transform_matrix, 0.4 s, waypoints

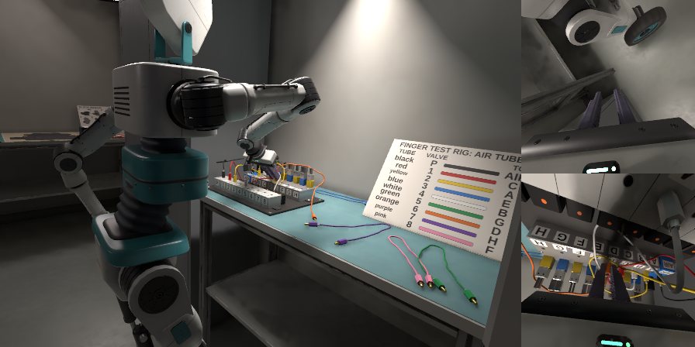R 542 109 925, 73 23 -65, -30 95 0, 12. L 63 372 513, 49 -19 -85, -77 36 -52, 30. Base. Camera -250 -860 1207, 58 78 -21, 81 -59 5
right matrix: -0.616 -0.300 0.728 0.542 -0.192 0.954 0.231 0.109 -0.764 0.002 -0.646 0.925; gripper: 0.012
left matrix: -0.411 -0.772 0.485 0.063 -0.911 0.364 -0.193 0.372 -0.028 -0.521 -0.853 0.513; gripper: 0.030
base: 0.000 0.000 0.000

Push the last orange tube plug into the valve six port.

right matrix: -0.618 -0.296 0.728 0.531 -0.193 0.955 0.224 0.104 -0.762 -0.002 -0.648 0.939; gripper: 0.027
left matrix: -0.411 -0.771 0.487 0.063 -0.911 0.364 -0.192 0.372 -0.029 -0.522 -0.852 0.513
